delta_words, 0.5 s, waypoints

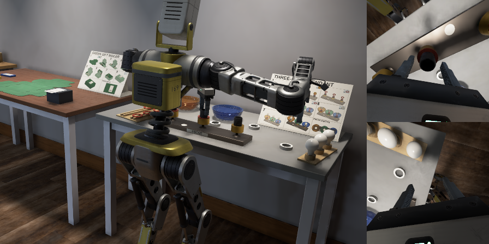R 478 401 1395, 0 100 0, -12 0 -99, 74. L 126 486 1721, 0 100 0, -27 0 96, 67. Base. Camera 599, 1 30 95, 100 -5 0

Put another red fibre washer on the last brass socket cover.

R up 1 away 1 L left 40 up 30 away 70 tipaway 0 open 5
